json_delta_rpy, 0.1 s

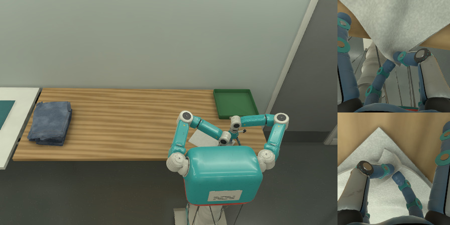R 382 -174 35, -1 -1 -100, -78 62 0, 1, tips 0 -8 120, 83 0 119, 0 6 118, -79 0 121. L 249 -65 32, 0 0 -100, 78 -62 0, 0, tips 0 8 119, 76 0 122, 0 -5 118, -75 0 122. Base. Camera -883 439 1643, 70 -8 -71, -7 -100 4

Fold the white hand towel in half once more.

{"right": {"position": {"x": -0.5, "y": -0.3, "z": -0.5}, "rotation": {"roll": -0.1, "pitch": 0.0, "yaw": -0.3}}, "left": {"rotation": {"roll": 0.0, "pitch": 0.0, "yaw": -0.3}}}
